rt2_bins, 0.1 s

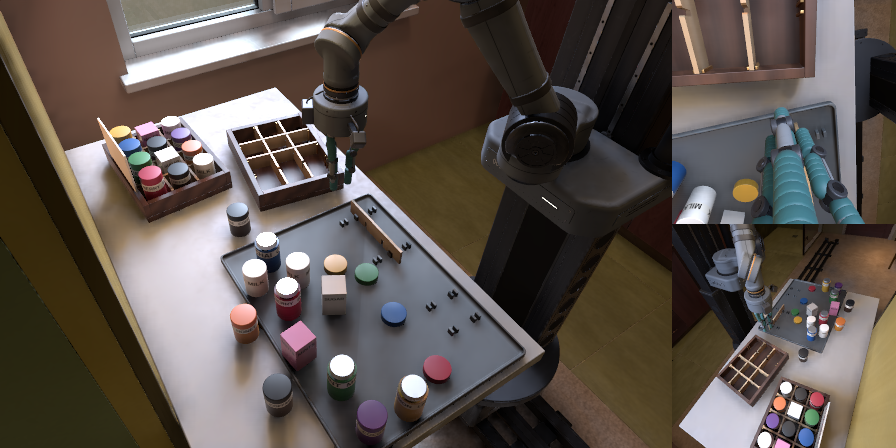R 406 -214 84, 0 -1 -100, -86 -52 0, 25. Camera 853 464 779, -38 -58 -72, -84 53 2

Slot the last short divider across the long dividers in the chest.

0 126 139 128 126 128 114 206
